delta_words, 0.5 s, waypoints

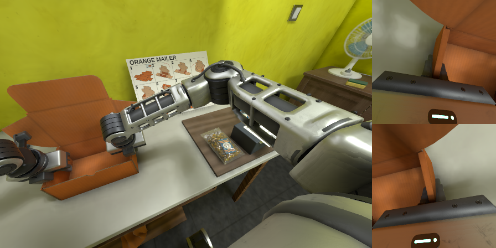R -208 416 315, -16 91 38, 92 0 38, 9. L -416 415 229, -17 91 39, 92 0 39, 9. Base. Head -26 42. Camera 443, 0 67 74, 100 0 0

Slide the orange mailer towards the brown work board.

R right 82 down 3 away 16 tipaway 1 cw 1 close 9 L right 79 down 3 away 21 tipaway 0 close 9 B500500500
